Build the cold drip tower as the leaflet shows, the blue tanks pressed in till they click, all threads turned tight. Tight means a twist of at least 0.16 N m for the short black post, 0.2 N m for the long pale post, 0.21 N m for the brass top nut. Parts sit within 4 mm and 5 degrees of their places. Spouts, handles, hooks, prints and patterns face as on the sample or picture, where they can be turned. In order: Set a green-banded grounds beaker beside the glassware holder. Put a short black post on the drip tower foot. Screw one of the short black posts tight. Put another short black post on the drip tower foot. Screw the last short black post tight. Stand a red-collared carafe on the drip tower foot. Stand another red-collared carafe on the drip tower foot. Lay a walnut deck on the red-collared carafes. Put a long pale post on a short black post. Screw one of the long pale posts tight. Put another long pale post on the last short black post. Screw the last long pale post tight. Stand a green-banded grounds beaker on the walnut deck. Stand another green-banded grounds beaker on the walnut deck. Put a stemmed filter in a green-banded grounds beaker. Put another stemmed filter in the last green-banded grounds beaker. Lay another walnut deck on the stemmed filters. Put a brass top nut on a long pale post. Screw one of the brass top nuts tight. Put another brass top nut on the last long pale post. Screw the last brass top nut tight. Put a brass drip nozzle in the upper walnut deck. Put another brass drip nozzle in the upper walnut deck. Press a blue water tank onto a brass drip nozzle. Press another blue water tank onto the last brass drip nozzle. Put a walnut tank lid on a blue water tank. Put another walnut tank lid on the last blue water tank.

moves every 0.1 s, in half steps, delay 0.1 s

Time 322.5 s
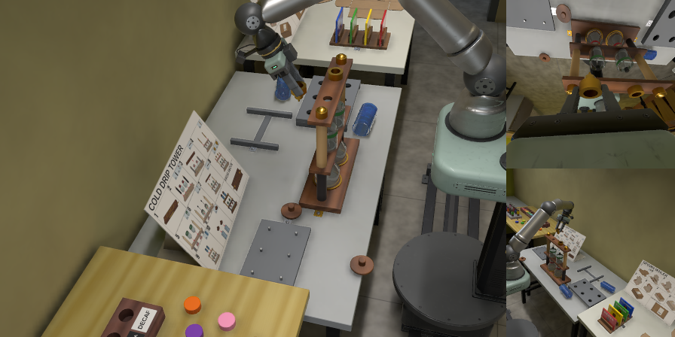C542 R519704556549587494512500599041e577641578

R583476516500492500500
R579506516499492498500
R558524512499494498500
R529532507
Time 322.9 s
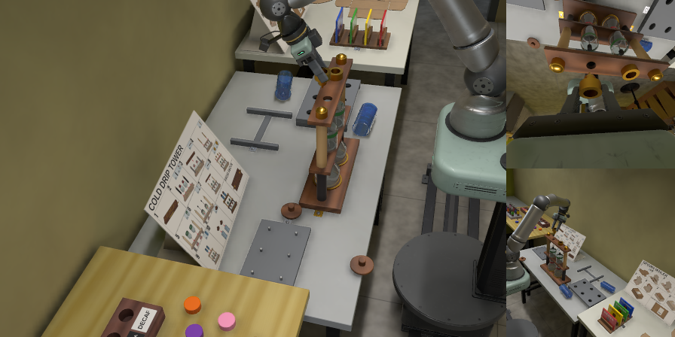C542 R534704559550587497506500600041e591631578

R508526503
R498514501
hold
R500500500
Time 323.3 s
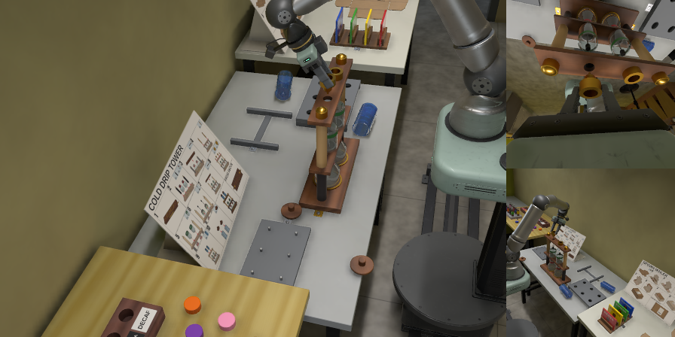C542 R536707560550586497506500600041e591631578

hold
hold
hold
R500506500
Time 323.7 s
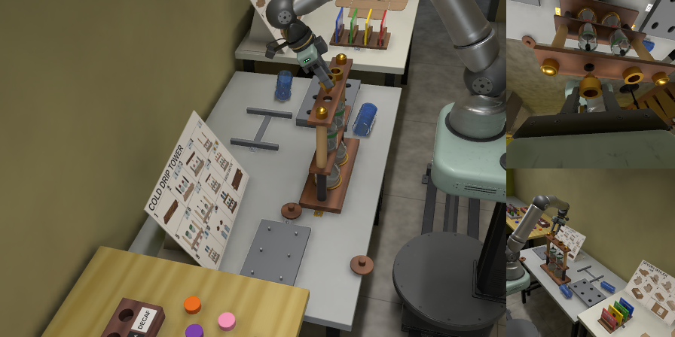C542 R536707560550587497506500600041e591631578

R500516500
R498520501
R498518501
R500520500
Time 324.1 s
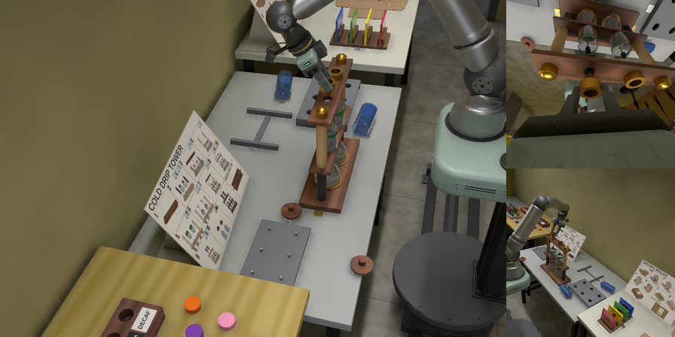C542 R535711560550586497506500600041e590632579

R501524497
R499526498
R500526500
R500520500
